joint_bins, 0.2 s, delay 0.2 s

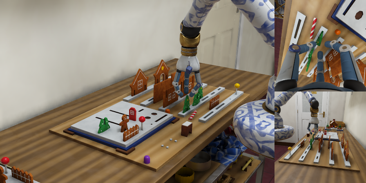R joints -26 40 -64 122 50 50 -45, 403 -160 878, 0 1 -100, 91 -41 0, 28, tips 0 -22 147, 19 11 146, -19 11 147. Torso joints 514. Camera 314 1274 1397, 18 -92 -34, -98 -20 1

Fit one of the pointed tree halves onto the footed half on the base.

129 129 129 128 129 128 127 18 128 127 128 131 129 128 126 129 128 128
